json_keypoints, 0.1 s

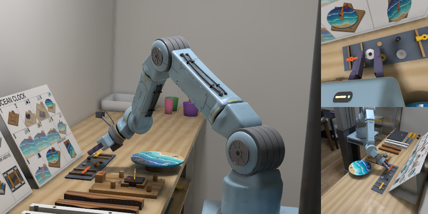R 588 -431 70, 79 -3 -62, -5 -100 -1, 22. Base. Camera 118 1311 534, 14 -98 -17, -99 -15 5
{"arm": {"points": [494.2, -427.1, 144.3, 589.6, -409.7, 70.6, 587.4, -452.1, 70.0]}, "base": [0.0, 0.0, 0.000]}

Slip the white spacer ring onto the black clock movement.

{"arm": {"points": [452.8, -399.9, 148.4, 547.0, -387.2, 74.4, 547.4, -407.2, 74.1]}, "base": [0.0, -0.2, 0.000]}
